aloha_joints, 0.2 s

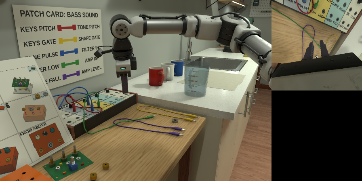R joints 55 110 -88 95 96 -95 6, 778 -99 106, 9 -22 -97, 55 -80 24, 22. Torso joints 616. Base. Camera 339 546 342, 50 -81 -30, -85 -52 0
[0.963, 1.913, -1.532, 1.663, 1.682, -1.651, 0.104, 0.20, 0.616, 0.000, 0.000, 0.000]

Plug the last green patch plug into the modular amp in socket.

[0.891, 1.910, -1.630, 1.616, 1.685, -1.789, -0.069, 0.20, 0.616, 0.000, 0.000, 0.000]
